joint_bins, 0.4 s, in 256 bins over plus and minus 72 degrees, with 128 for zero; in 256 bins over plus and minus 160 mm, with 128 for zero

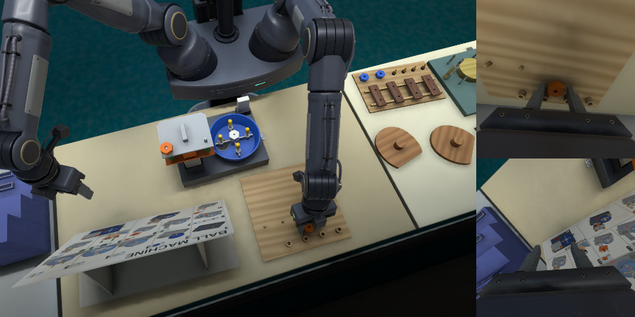R joints 36 26 9 75 -23 70 6, 455 -501 226, 0 0 -100, 47 88 0, 60. L joints -21 73 -18 60 -9 41 22, 659 60 29, 24 1 -97, -3 100 0, 44. Torso joints 510. Base. Camera 781 -185 913, -40 11 -91, 27 96 0

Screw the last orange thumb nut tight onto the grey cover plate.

128 128 128 128 128 128 128 139 128 128 128 129 128 127 128 9 128 128 128 128
